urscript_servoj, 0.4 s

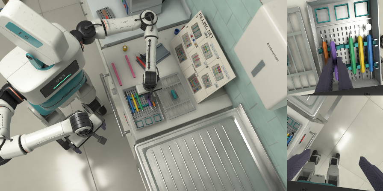R joints 128 24 -99 87 -56 98 -117, 431 -92 345, 0 0 -100, 0 -100 0, 128. L joints 77 64 -87 113 82 -85 21, 409 303 49, -1 1 -100, -47 -89 0, 11. Torso joints 398. Base. Camera 746 -164 1576, -22 28 -93, 73 68 3
servoj([2.2340, 0.4137, -1.7340, 1.5209, -0.9729, 1.7151, -2.0405]) # right
rq_move(0) # right
servoj([1.3491, 1.1232, -1.5167, 1.9662, 1.4290, -1.4835, 0.3633]) # left
rq_move(233) # left
set_torso([0.398])
set_base([0.000, 0.000, 0.0000])

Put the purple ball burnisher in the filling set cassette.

servoj([1.3182, 1.1185, -1.5288, 1.9572, 1.3990, -1.4490, 0.3650]) # left
rq_move(255) # left
set_base([0.000, 0.000, 0.0003])
